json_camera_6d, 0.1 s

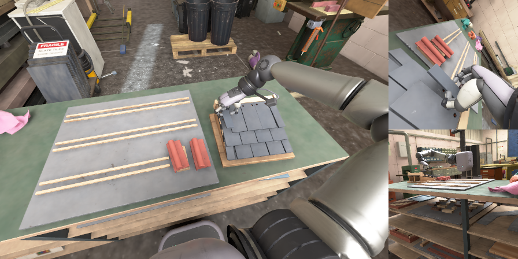R 116 -53 553, 0 57 82, -99 11 -8, 14, tips 14 20 91, 14 56 92, 6 37 53, -8 36 47. Base. Head -14 53. Camera 1345, 0 -61 -80
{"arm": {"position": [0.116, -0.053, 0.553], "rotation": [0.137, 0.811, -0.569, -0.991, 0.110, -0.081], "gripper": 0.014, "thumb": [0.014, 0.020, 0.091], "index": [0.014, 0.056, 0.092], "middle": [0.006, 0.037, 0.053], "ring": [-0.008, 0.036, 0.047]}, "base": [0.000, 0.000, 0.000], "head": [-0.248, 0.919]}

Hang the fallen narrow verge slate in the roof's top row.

{"arm": {"position": [0.116, -0.050, 0.558], "rotation": [0.137, 0.812, -0.568, -0.991, 0.111, -0.080], "gripper": 0.000, "thumb": [0.015, 0.032, 0.086], "index": [0.016, 0.044, 0.086], "middle": [0.006, 0.037, 0.053], "ring": [-0.008, 0.036, 0.047]}, "base": [0.000, 0.000, 0.000], "head": [-0.247, 0.919]}
